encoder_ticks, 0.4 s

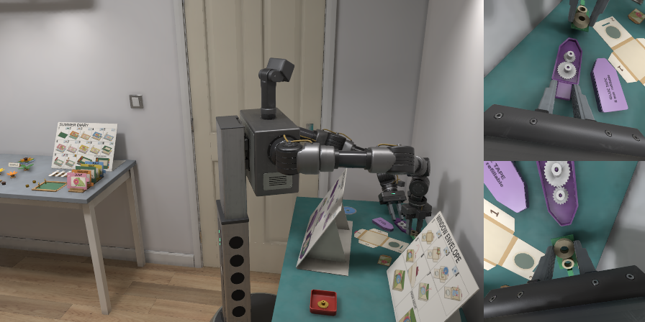R joints 92 20 -118 71 -64 10 52, 612 -235 38, 0 0 -100, 100 1 0, 34. L joints 70 -2 -84 36 -53 22 33, 628 -80 17, -3 -71 -71, -100 4 0, 27. Torso joints 733. Base. Camera -317 -1623 942, 14 93 -35, 99 -16 -3
3094,2279,706,2858,1318,2163,2641,34,2843,2030,1089,2459,1448,2296,2429,27,733,0,0,2048

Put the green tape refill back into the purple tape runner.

3099,2225,744,2878,1280,2151,2725,0,2843,2030,1089,2460,1448,2296,2429,0,733,0,0,2048
